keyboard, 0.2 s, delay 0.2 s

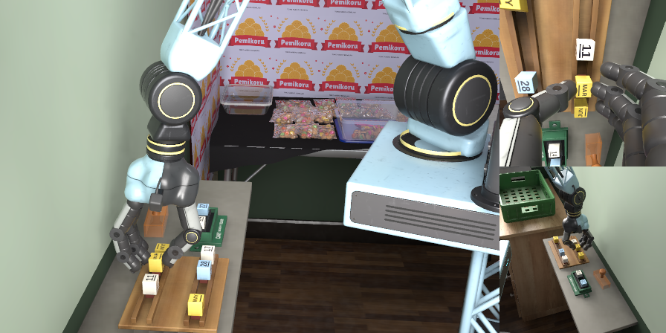R -144 540 926, -11 99 0, -99 -11 5, 16, tips 0 -19 176, 30 31 178, 0 20 180, -30 31 178. Camera 599, 1 38 92, 100 -2 0

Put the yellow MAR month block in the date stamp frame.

> d7 r9 w19 x15
